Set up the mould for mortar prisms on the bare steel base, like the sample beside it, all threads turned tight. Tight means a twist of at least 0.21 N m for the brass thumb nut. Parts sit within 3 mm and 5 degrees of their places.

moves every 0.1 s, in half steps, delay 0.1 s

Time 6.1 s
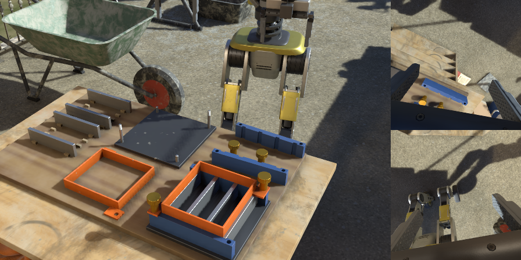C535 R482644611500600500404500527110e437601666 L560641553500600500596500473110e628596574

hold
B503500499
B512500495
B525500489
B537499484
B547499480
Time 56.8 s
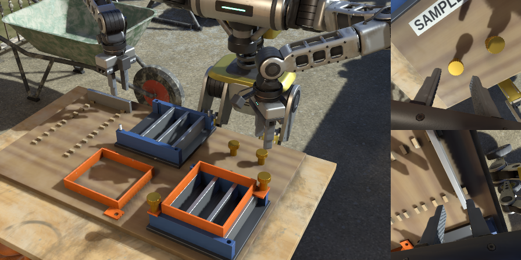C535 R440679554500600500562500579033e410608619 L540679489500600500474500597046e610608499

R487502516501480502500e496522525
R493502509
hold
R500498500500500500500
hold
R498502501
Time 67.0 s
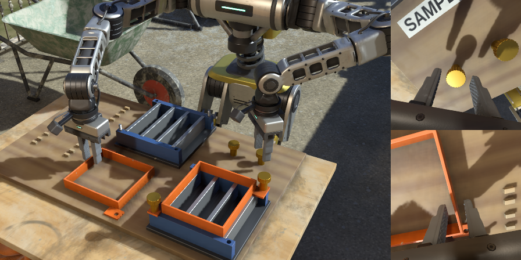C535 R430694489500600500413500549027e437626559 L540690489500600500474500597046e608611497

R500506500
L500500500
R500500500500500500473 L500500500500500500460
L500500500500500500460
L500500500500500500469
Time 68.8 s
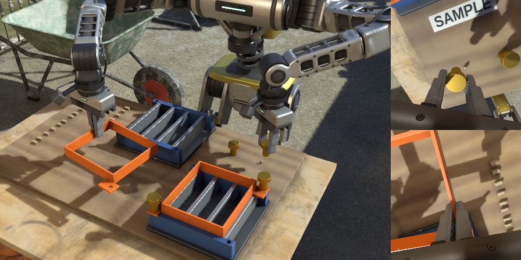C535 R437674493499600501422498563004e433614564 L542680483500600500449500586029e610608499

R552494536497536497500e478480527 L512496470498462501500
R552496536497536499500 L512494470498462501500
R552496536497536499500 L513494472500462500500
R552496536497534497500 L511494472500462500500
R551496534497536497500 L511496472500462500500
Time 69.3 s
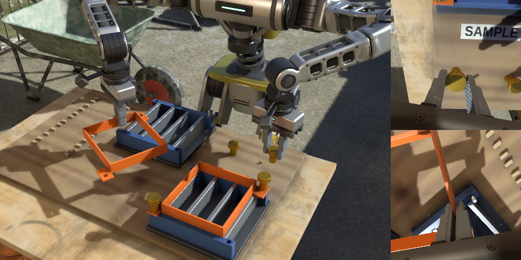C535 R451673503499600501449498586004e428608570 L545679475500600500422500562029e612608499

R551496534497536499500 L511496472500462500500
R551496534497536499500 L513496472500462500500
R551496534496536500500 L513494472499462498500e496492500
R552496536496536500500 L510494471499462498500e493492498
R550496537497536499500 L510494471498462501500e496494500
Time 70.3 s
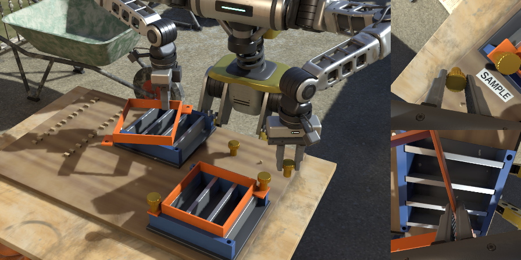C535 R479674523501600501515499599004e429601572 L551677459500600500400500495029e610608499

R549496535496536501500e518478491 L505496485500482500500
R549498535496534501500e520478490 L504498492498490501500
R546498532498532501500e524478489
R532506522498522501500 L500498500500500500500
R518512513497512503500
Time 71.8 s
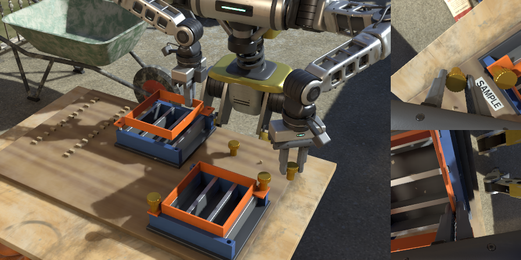C535 R493679533499600500549500587004e436597567 L552677457500600500402500483029e609607499

hold
hold
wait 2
R498506501
R498514501494498502500
R498516501
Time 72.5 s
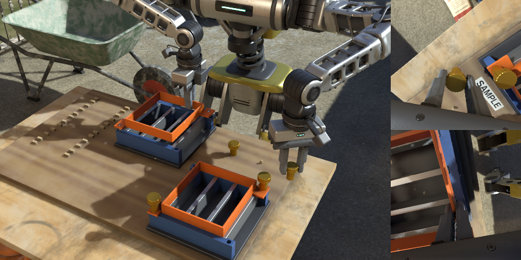C535 R493680533499600500549500587004e436598566 L552677457500600500402500483029e609607499

R498510501
R500504500
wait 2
R501500502
R501500502498502501500
hold
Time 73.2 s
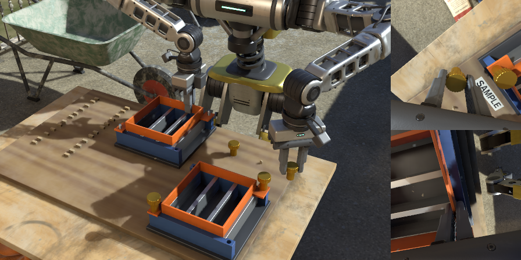C535 R493683533499600498548502588004e436599566 L552677457500600500402500483029e609607499

hold
R500500500499500503500
R499500498499498503500
hold
R499500498497498503500
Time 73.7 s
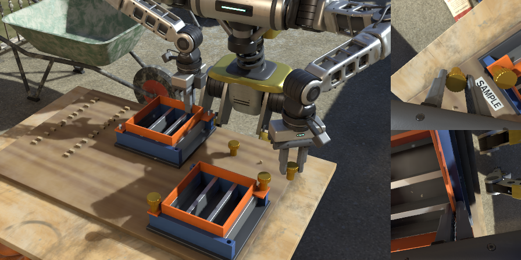C535 R493683533500600499549501587004e436599566 L552677457500600500402500483029e609607499

hold
R500500500497500503500
hold
hold
R500504500500500500517
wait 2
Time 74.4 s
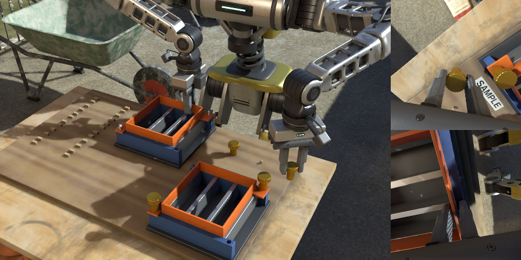C535 R493684533500600500548500588021e435600566 L552677457500600500402500483029e609607499

hold
hold
hold
R500480500
R503460497500500500504
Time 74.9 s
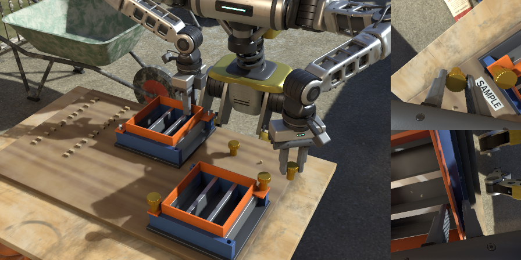C535 R493684533500600499548501588021e436600566 L552677457500600500402500483029e609607499

R518448480500492500500
R534450460500484500511
R552474440500474500500
R563502428502468499507
R569518421502466499500
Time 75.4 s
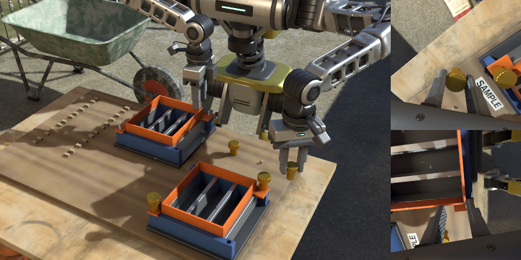C535 R502673523500600499535501594039e442597562 L552677457500600500402500483029e609607499

R569518421500466500506e582530446
R568518424498468501500
R565516427500470500503
R550514441500476500500
R534510460498482501500
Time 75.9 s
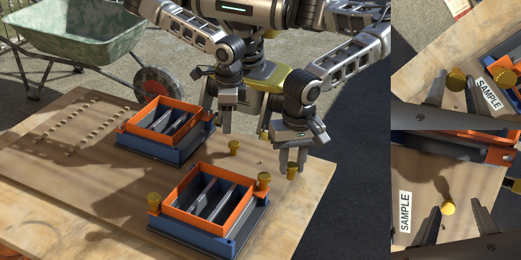C535 R520678503500600501506499600048e463606548 L552677457500600500402500483029e609607499

R516504479
hold
R499502498499500498500
hold
R500500500
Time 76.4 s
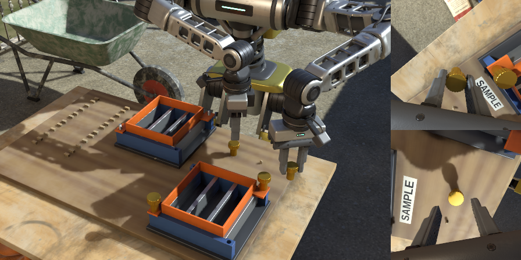C535 R523679498500600500500500600048e470610546 L552677457500600500402500483029e609607499

R501502502
R500514500
R500530500
R500542500
R500548500
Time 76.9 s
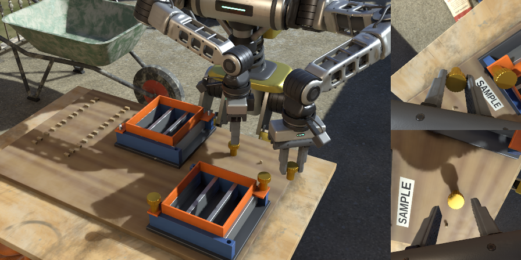C535 R523683499500600500500500600048e470611545 L552677457500600500402500483029e609607499

R500542500
R500530500
R498514501
R500504500
hold
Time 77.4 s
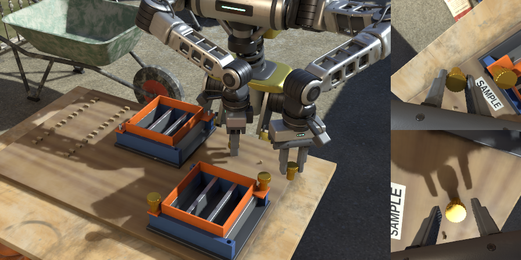C535 R523691499500600500500500600048e470616544 L552677457500600500402500483029e609607499

R500500500500500500460
R500500500500500500460
R500500500500500500460
R500500500500500500490
R500500500500500500490
R500500500500500500490
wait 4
R500482500
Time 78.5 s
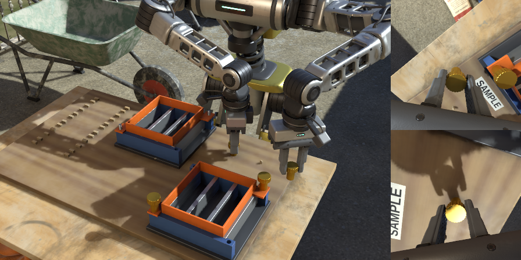C535 R523691499500600500500500600029e471616544 L552677457500600500402500483029e609607499

R498460501
R492432501500498500500
R482416503500494500500 L499498503
R460418506500488500500 L490498514
R433432510500480500500 L480496531500498500500
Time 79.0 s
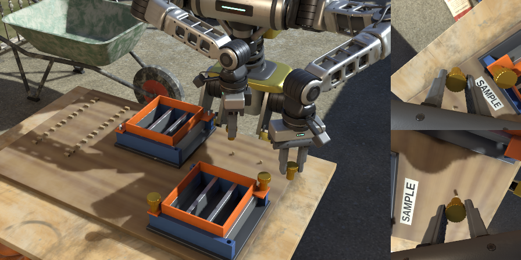C535 R520676499500600500497500600029e468609546 L552677457500600500402500483029e609607499

R413458513500474500500 L463494554
R403480515500472500500 L450492572500498500500
R399492514503470501500e428494535 L445492582500496500500
R399496514503470501500e433496538 L444492585
R399498516500470500500 L444492585502496499500
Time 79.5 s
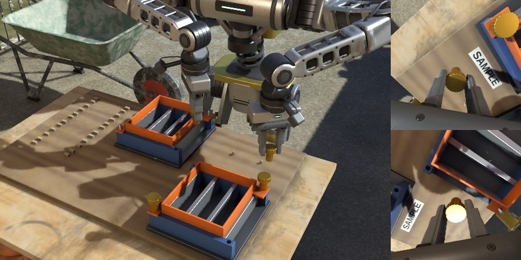C535 R495668503500600500472500596029e449604555 L541675475500600499402500480029e608605499

R397498515500470500500 L444492585502496499500
R397498515500468500500 L442492586501496502500e456476495
R399498514501468502500 L443492587501496502500e452472497
R399498516501470502500 L445492587
R399498514500470500500 L444492585502496499500
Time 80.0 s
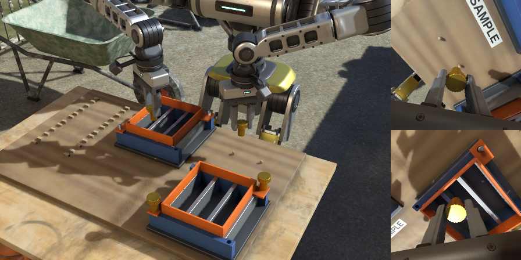C535 R468668507500600500445500584029e431605567 L525673498500600500403500477029e597599497

R402500513500470500500 L442492586
R411506514500474500500 L442492586500496500500
R443520508501482502500 L445492582500496500500
R478530504 L449494576
R497522499 L465504556503498501500
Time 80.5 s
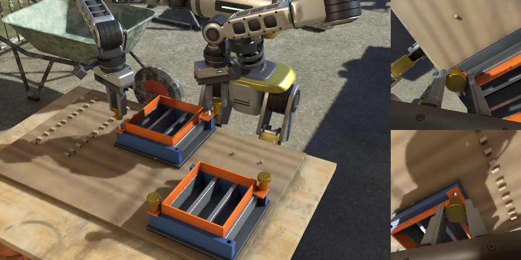C535 R446671510500600500428500570029e422609578 L510671521501600500404500473029e577594498

R502508499 L481512530e469496507
Re502494499 L492510512
hold
hold
hold
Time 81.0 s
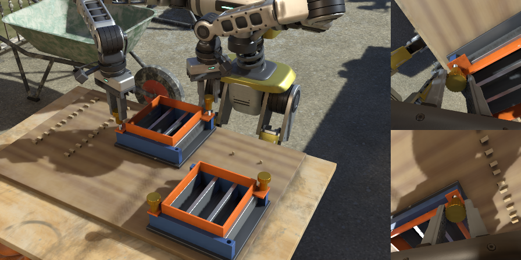C535 R446673510500600500428500570029e422610578 L507673527500600501404500473029e568592500

L500500500
hold
R500502500499500498500 L502504499
R500508500 L502508499
R500512500 L502512499
R500512500 L501512502
R500512500 L501512502
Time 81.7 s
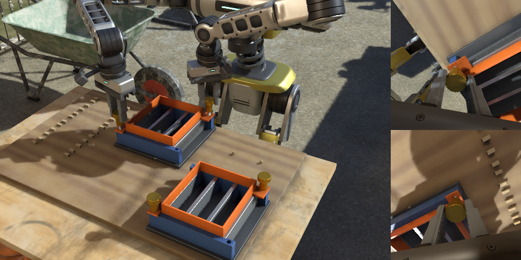C535 R447674510501600500428500570029e422611578 L507675527500600501404500473029e568593499

R500512500498500501500 L500510500
L500506500
R500502500
hold
hold
R500500500500542500500 L500502500500544500500
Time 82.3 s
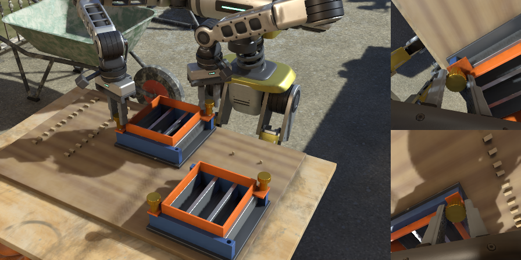C535 R447676510500600499428501570029e421612578 L507677527500600501404500473029e567594499

R500500500500582500500 L500502500498588501500
R500500500500598500500 L500502500498606501500
R500500500500600500500e504488499 L500502500500610500500
R500500500499600498500 L500502500501610502500
R500500500499600498500 L500502500501608502500
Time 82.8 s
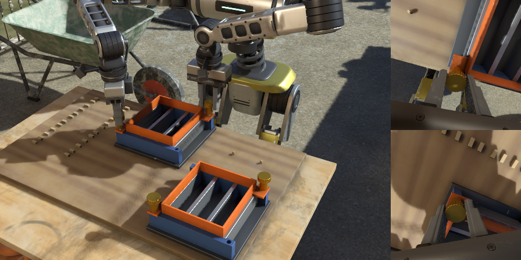C535 R447676510500600499497501600029e422610578 L507677527500600500415500552029e568598497

R500500500500600500500 L500502500501608502500e502514495
R500500500500600500500 L498502501501610502500
R500500500499598498500e504488499 L498502501501610502500
R500500500501598497500 L498502501501608502500
R500500500501600497500 L499502503501608502500
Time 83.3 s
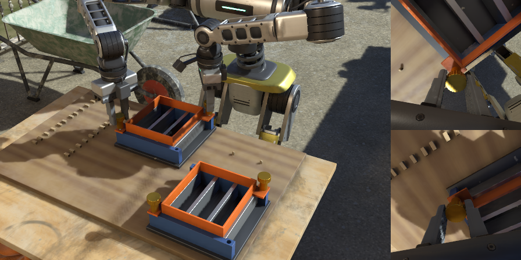C535 R447676510500600499578500563029e423608577 L507677527501600500499500600029e569603496

R500500500500600500500 L499502503501608502500e501510497
R500500500499600498500 L499500503501608502500
R500500500499600498500e506486498 L499500503501608502500
R500500500501600497500 L499500503503608501500
R500500500501600497500 L499500503503610501500
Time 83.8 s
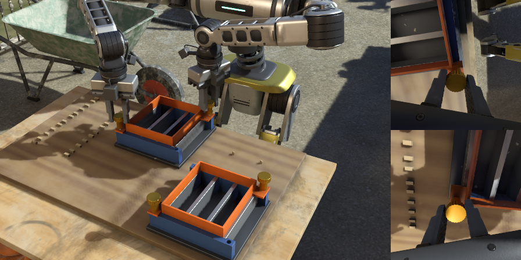C535 R447677510500600499597500474029e424605577 L507677527500600500584500555029e569606495

R500500500499600498500 L500500504501610502500
R500500500500600500500 L500500504501608502500e501510497
R500500500500600500500 L501500504501608502500
R500500500499600498500 L501500504501608502500
R500500500499598498500e508484499 L501500504500608500500
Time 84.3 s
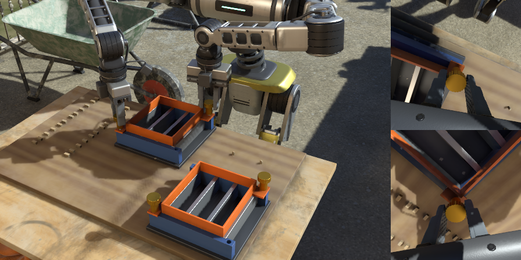C535 R447677510500600500537500407029e425602577 L507677527500600500591500458029e570610494

R500500500500598500500 L501500504500608500500
R500498500500600500500 L501500504502608499500e501508497
R500498500500600500500 L501500504502608499500
R500498500500600500500 L501500504500610500500
R500498500500594500500 L503500503500602500500
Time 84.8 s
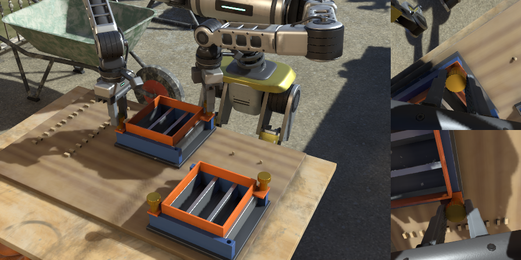C535 R447677510500600500448500415029e427597576 L507677527500600500513500401029e570612493

R500498500500558500500 L503500501502564499500e504502499
R500498500500520500500
hold
L503500501500500500500
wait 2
R500500500500500500511 L503500501502498499511
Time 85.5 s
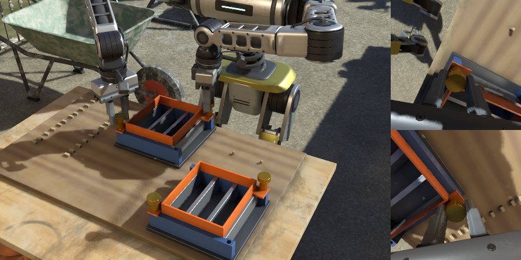C535 R447677510500600500421500438029e428596576 L507677527500600500474500403029e570613493

hold
hold
hold
R500500500500494500500 L500500500500492500500
R500500500500456500500 L500500500500456500500
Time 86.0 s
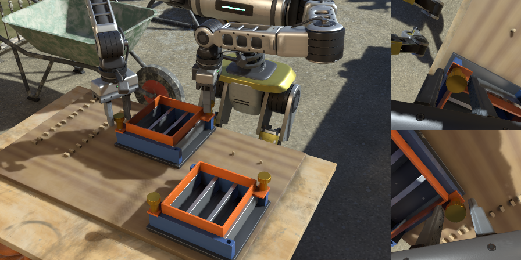C535 R447677510500600499421500438040e428596575 L507677527500600501475501403040e570613493

R500500500500414500500 L500500500500418500500
R500500500500396500500 L500500500500398500500e501490502
R500500500500392500500 L500500500500394500500
R500500500500392500500 L498500501500394500500
R500500500500392500500 L498500501499394498500e496490501
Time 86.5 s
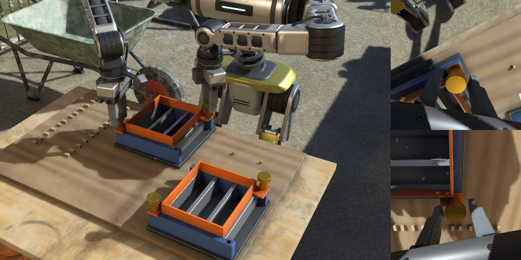C535 R447676510501600499482500402040e426600576 L507677527500600501544501410040e570612493

R500500500498392501500 L500500500499394498500
R500500500498392501500e496508501 L500500500500394500500e501486502
R500500500500392500500 L500500500502392499500
R500500500501392502500 L500500500502392499500
R500502500500392500500 L500500500500394500500
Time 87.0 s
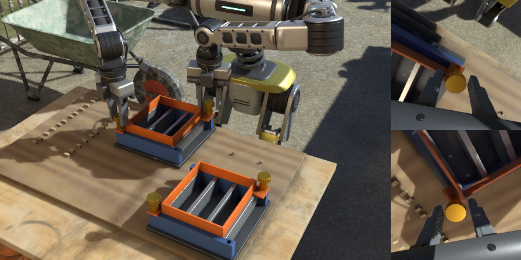C535 R447676510501600500574499433040e424603577 L507677527500600501599500489040e569609494

R500502500500392500500 L500500500500394500500e500484504
R500500500498394501500 L500500500500394500500
R500500500498392501500 L500498500500394500500
R500500500500392500500e498504501 L500500500500394500500
R500500500500392500500 L500500500500394500500
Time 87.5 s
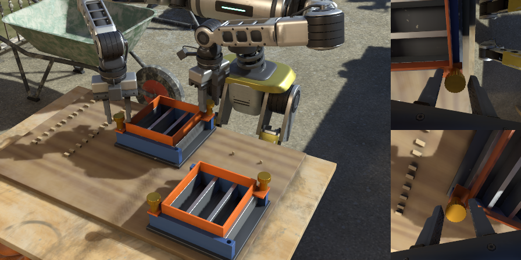C535 R447677510500600499596500527040e423607577 L507677527500600500564500577040e569606495

R500500500500392500500 L500500500500394500500
R501500502500392500500 L500500500502394499500e500484504
R500500500500392500500 L500500500502394499500
R500500500498392501500 L500500500499394498500
R500500500498392501500 L500500500499394498500
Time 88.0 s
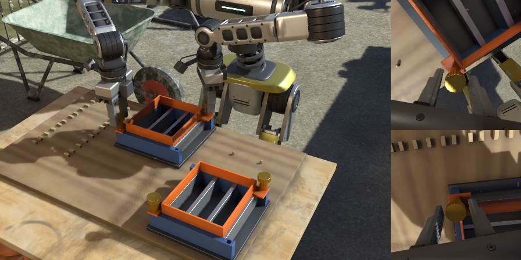C535 R447677510501600500528500596040e422610577 L507677527500600501470499595040e569602496

R500500500500392500500e500504500 L500498500500394500500e496480508
R500500500501392502500 L500500500500394500500
R500500500501392502500 L500500500500394500500
R500500500500392500500 L500500500500394500500
R500500500500400500500 L500500500502400499500
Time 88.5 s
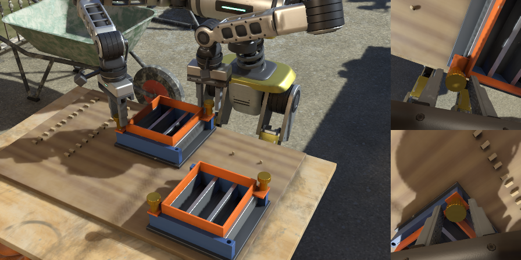C535 R447677510500600500434500575040e422612578 L507677527500600500404500527040e568598497

R500500500500438500500 L500500500502438499500e496484508
R500500500500478500500 L500500500500478500500
L500500500
R500500500500500500460 L500500500500500500460
hold
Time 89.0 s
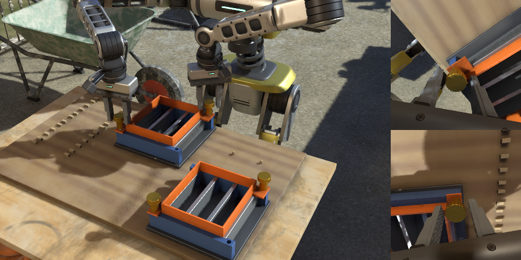C535 R447676510501600500407501536040e421613578 L507677527500600501402500479040e568595499

L500500500
hold
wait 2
R500500500500546500500e502492499 L500500500500544500500
R500500500500590500500 L500500500500588500500
R500500500500606500500 L500500500500606500500
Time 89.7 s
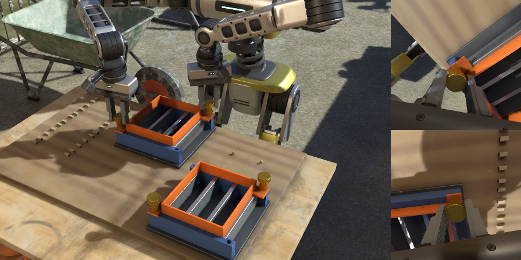C535 R447676510500600500412501548029e421613578 L507677527500600501400500492029e568595498

R500500500500608500500 L500500500500606500500
R500500500500608500500e504488499 L500500500498606501500
R500500500499608498500 L500500500499606503500
R500500500499608498500 L500500500501608502500
R500500500499608498500 L498500501500608500500e500510496
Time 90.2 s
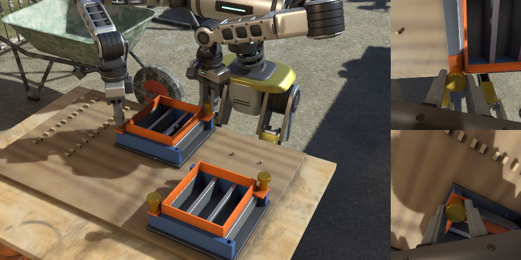C535 R447677510500600500493500600029e422610578 L507677527500600500438500579029e569601496

R500500500500608500500 L498500501500606500500
R500500500500608500500e506484498 L498500501501606502500
R500500500499608498500 L499500503501606502500
R500500500499608498500 L499500503501608502500
R500500500500608500500 L499500503501608502500
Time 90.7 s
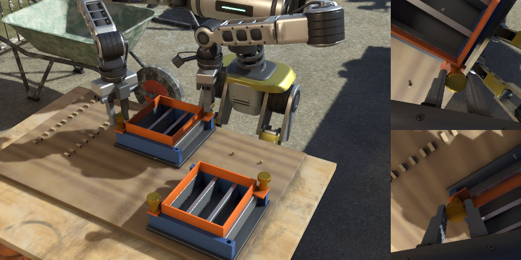C535 R447677510500600500581500559029e423607577 L507677527500600500533500595029e569605495

R500500500502608499500 L499500503501606502500e501508497
R500500500499608498500 L499500503501606502500
R500500500499608498500 L499500503501608502500
R500500500501608497500e507484497 L499500503501608502500
R500500500501608497500 L500500504501606502500
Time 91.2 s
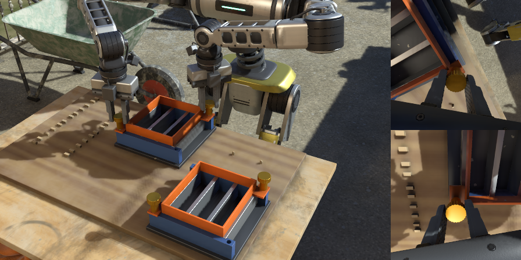C535 R447677510500600499593500463029e423605577 L507677527500600500597500523029e569608494

R500500500500608500500 L501500504501606502500
R500498500500608500500 L501500504501608502500e504506499
R500498500500608500500 L501500504503608501500
R500498500500608500500 L501498504503606501500
R500498500500608500500 L501498504503606501500
